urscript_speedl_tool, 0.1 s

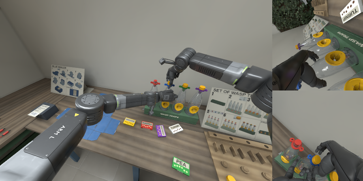R 225 338 554, -1 100 0, 11 0 99, 48, tips 15 15 124, 24 78 125, 6 78 125, -10 41 63, -22 39 57. L 225 440 542, 26 38 89, -96 0 28, 78, tips 15 0 125, 23 -94 126, 6 -92 126, -10 -40 61, -22 -40 56. Base. Head 0 36. Camera 647, 0 59 80, 100 0 0

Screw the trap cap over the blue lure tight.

speedl(in_tool([0.000, 0.000, 0.000, 0.00, 0.00, 0.00]), a=5) # right
rq_move(128) # right
set_thumb([0.000, 0.000, 0.000]) # right
set_index([0.000, 0.000, 0.000]) # right
set_middle([0.000, 0.000, 0.000]) # right
set_ring([0.000, 0.000, 0.000]) # right
set_little([0.000, 0.003, 0.011]) # right
speedl(in_tool([-0.008, 0.011, -0.086, -0.01, -0.02, -0.09]), a=5) # left
rq_move(28) # left
set_thumb([0.000, 0.000, 0.000]) # left
set_index([0.000, 0.000, 0.000]) # left
set_middle([0.000, 0.000, 0.000]) # left
set_ring([0.000, 0.000, 0.000]) # left
set_little([0.003, 0.001, 0.018]) # left
set_base([0.000, 0.000, 0.00])
set_head([0.00, 0.00])
